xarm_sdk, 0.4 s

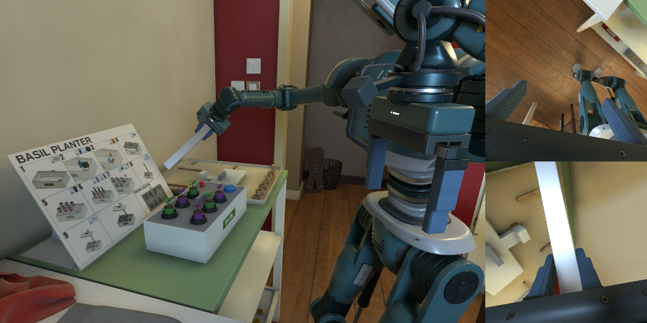R 508 -447 218, 47 -59 -66, 68 -23 69, 29. L 253 329 293, 0 -1 -100, 0 -100 1, 110. Base. Camera 490 643 447, -12 -95 -30, -99 12 0
right.set_servo_cartesian([508.2, -447.2, 217.7, 133.4, 17.3, 53.9])
right.set_gripper_position(226)
left.set_servo_cartesian([252.9, 329.4, 293.0, 179.5, 0.1, 0.0])
left.set_gripper_position(850)
base.move(0.0, 0.0, 0.0)

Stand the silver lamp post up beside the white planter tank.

right.set_servo_cartesian([526.9, -389.8, 239.1, 131.7, 29.5, 65.8])
right.set_gripper_position(150)
left.set_servo_cartesian([252.8, 329.5, 293.0, 179.4, 0.1, 0.0])
